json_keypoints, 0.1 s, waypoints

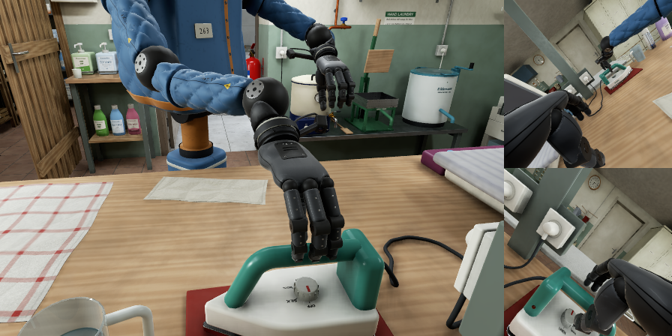R 711 -483 137, 27 -22 -94, 72 -60 35, 52, tips 17 12 123, 27 81 125, 6 81 124, -16 81 121. L 519 -9 196, 23 -23 -94, -67 67 -33, 68, tips 17 -4 123, 27 -89 125, 6 -89 124, -16 -89 121. Camera 851 -808 399, -53 73 -42, 81 59 0
{"right": {"points": [678.5, -456.2, 249.5, 684.7, -461.0, 124.4, 736.5, -504.6, 149.5], "thumb": [16.6, 12.3, 123.3], "index": [26.6, 80.8, 124.6], "middle": [5.6, 81.1, 124.2], "ring": [-15.6, 80.6, 121.0]}, "left": {"points": [491.5, 18.9, 309.3, 489.8, 20.6, 181.5, 548.8, -38.3, 210.4], "thumb": [16.7, -4.2, 123.5], "index": [27.4, -88.7, 124.5], "middle": [5.6, -89.1, 124.0], "ring": [-16.4, -89.1, 120.9]}}

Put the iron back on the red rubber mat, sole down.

{"right": {"points": [667.9, -447.6, 279.3, 673.3, -452.3, 154.0, 725.7, -496.3, 179.2], "thumb": [16.7, 11.6, 123.4], "index": [26.5, 81.1, 124.6], "middle": [5.6, 81.6, 124.2], "ring": [-15.3, 79.9, 121.0]}, "left": {"points": [491.4, 19.1, 309.9, 489.6, 21.0, 182.0, 548.8, -38.2, 211.0], "thumb": [16.9, -4.3, 123.4], "index": [27.4, -88.9, 124.5], "middle": [5.6, -89.3, 124.0], "ring": [-16.1, -89.0, 121.0]}}
